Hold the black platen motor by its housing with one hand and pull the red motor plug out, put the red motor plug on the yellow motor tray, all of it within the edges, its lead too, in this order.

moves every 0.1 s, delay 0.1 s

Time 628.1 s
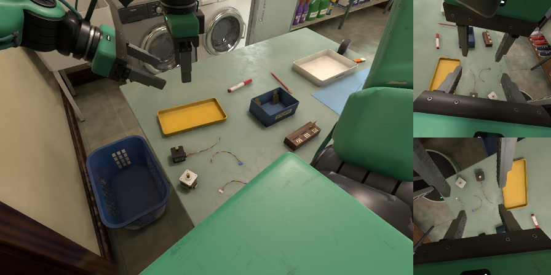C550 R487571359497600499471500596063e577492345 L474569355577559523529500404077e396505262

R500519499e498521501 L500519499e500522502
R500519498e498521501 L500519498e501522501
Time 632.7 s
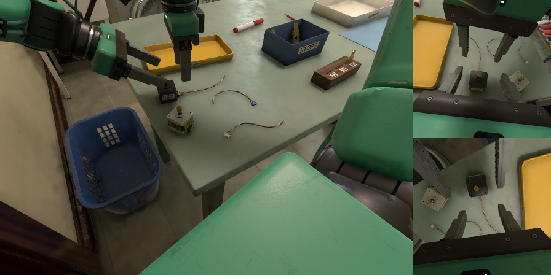C550 R486570359497600499471500596053e577490345 L474568355577559523529500404074e417488262

R499516496 L502516501e486516507
R499521496500500500497 L502523501500499500495e483521510
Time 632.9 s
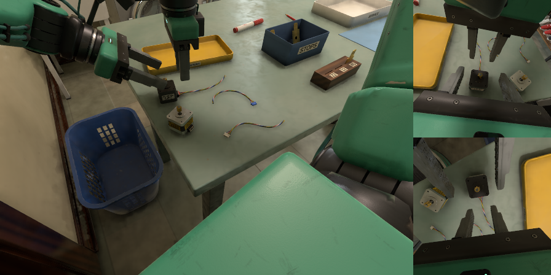C550 R486572359497600499471500596034e576490345 L474570356577559524529500404069e416490263

R499520497e494507509 L503525501e483523511
R499516497e496509510 L504521501e485522510
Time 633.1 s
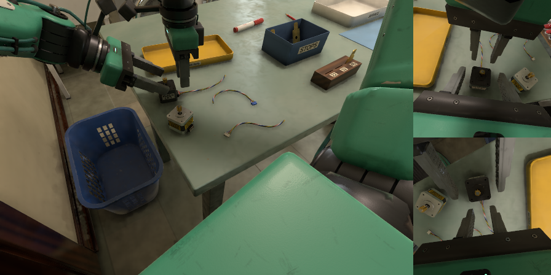C550 R486577358497600499471500596030e575491346 L475576356577559524530500405064e413494265

R499512498e496508508 L504516500e489518508
R499511499e495505506 L503510499500500500490e492513505
